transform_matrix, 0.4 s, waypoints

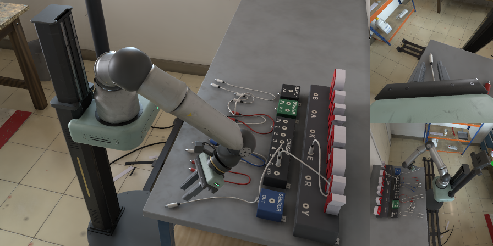R 353 -249 877, -63 -32 -71, -46 89 0, 30. Base. Camera 589 -947 1764, -24 72 -65, 96 28 -4
matrix: -0.630 -0.459 -0.627 0.353 -0.328 0.889 -0.321 -0.249 0.704 0.004 -0.710 0.877; gripper: 0.030
base: 0.000 0.000 0.000

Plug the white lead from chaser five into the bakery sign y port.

matrix: -0.628 -0.462 -0.626 0.347 -0.324 0.887 -0.329 -0.252 0.707 -0.004 -0.707 0.872; gripper: 0.021
